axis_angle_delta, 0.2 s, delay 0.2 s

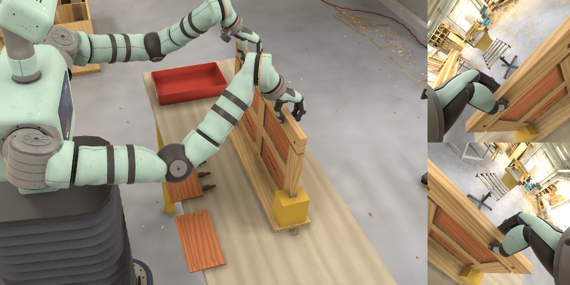R 653 -75 309, 0 0 -100, 99 14 0, 15, tips 13 26 104, 17 53 105, 3 54 105. L 611 221 310, 0 0 -100, -99 -13 0, 15, tips 13 -25 104, 17 -53 105, 3 -53 104. Base. Camera 335 -989 1075, 10 74 -67, 99 -14 0

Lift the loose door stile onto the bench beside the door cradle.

right position: -4.0 -0.5 3.8; rotation: 0.20 -0.80 -0.57 0.1; gripper: 0.0; thumb: 0.1 1.7 -0.6; index: 0.0 -1.0 -0.3; middle: 0.0 -0.6 -0.3
left position: -4.0 -0.6 3.8; rotation: 0.53 -0.66 -0.54 0.1; gripper: 0.0; thumb: 0.2 -1.7 -0.6; index: 0.0 1.2 -0.4; middle: 0.0 0.5 -0.2
base: 0.0 0.0 0.0
